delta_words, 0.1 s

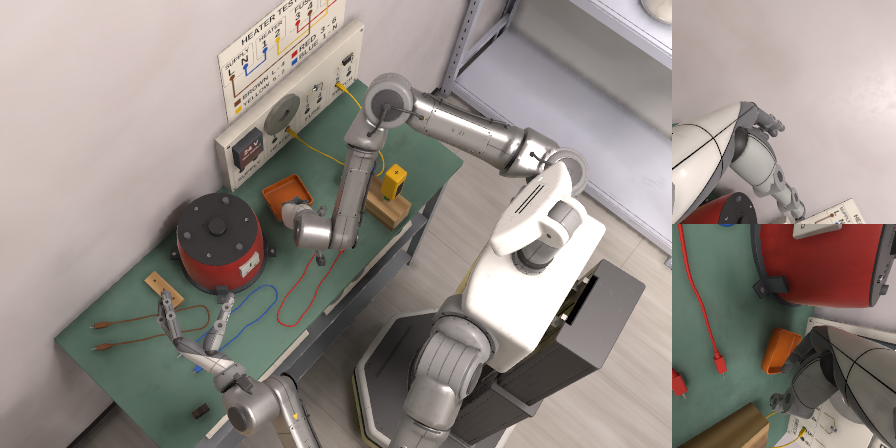R 35 1650 760, 49 62 61, -87 42 26, 19, tips 14 26 134, 16 76 135, 7 46 80, -11 43 71. L -189 1308 410, 0 -15 99, 100 -3 -1, 104, tips 9 10 133, 25 -112 135, 7 -113 135, -11 -113 131. Base. Camera 1755, 5 92 40, 100 -6 0

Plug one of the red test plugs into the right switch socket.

R right 10 down 9 near 19 tipaway 4 cw 4 tipleft 7 close 1t500500500i500499500m500500500r500500500 L tipaway 0
